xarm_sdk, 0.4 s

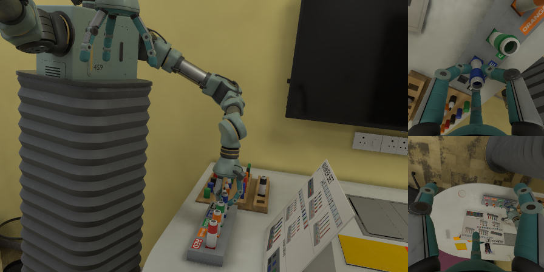R 377 -243 516, 0 0 -100, 0 100 0, 142, tips 0 -82 147, 71 41 147, -71 41 147. L 475 164 86, 0 -2 -100, -9 -100 2, 19, tips 0 18 146, 15 -8 146, -14 -8 146. Base. Camera 957 -818 534, -50 84 -21, 85 52 9
right.set_servo_cartesian([377.2, -242.7, 516.5, -180.0, -0.1, -180.0])
right.set_gripper_position(850)
right.move_thumb(0.0, -81.8, 146.7)
right.move_index(70.7, 40.8, 146.7)
right.move_middle(-70.7, 40.8, 146.7)
left.set_servo_cartesian([475.4, 163.6, 85.6, 179.0, 0.0, -5.1])
left.set_gripper_position(112)
left.move_thumb(0.0, 18.4, 146.2)
left.move_index(15.2, -7.9, 145.8)
left.move_middle(-14.4, -8.0, 146.0)
base.move(0.0, 0.0, 0.0)

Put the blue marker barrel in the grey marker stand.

right.set_servo_cartesian([377.2, -242.7, 516.5, -179.9, -0.1, -180.0])
left.set_servo_cartesian([474.2, 163.8, 79.2, 179.1, -0.1, -5.0])
left.set_gripper_position(22)
left.move_thumb(0.0, 10.5, 142.1)
left.move_index(7.1, -1.9, 141.2)
left.move_middle(-6.7, -1.2, 141.8)
base.move(-0.2, 0.1, 0.0)
